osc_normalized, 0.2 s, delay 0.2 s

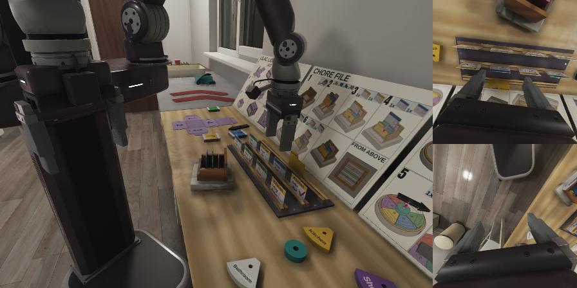R 322 -137 979, 0 0 -100, 0 100 0, 94. L 449 278 880, -1 0 -100, -76 65 0, 80. Base. Camera 665 -261 1140, -55 71 -44, 79 62 0

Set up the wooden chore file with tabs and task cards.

[0.000, 0.000, 0.000, 0.000, 0.000, 0.000, -1.00, 0.077, 0.064, -0.060, 0.002, -0.002, 0.034, -0.71, 0.000, 0.000, 0.000]
